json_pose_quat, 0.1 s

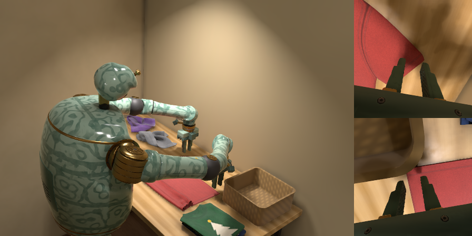R 583 -62 51, 0 1 -100, -98 -18 0, 27. L 622 268 52, 0 0 -100, 99 17 0, 27. Base. Camera -349 -1178 1041, 48 77 -42, 86 -50 6
{"right": {"position": [0.583, -0.062, 0.051], "rotation": [0.003, -0.769, 0.639, 0.005], "gripper": 0.027}, "left": {"position": [0.622, 0.268, 0.052], "rotation": [0.002, -0.645, -0.764, 0.000], "gripper": 0.027}, "base": [0.000, 0.000, 0.000]}

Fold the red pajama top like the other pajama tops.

{"right": {"position": [0.582, -0.061, 0.037], "rotation": [0.002, -0.772, 0.636, 0.006]}, "left": {"position": [0.622, 0.268, 0.038]}}
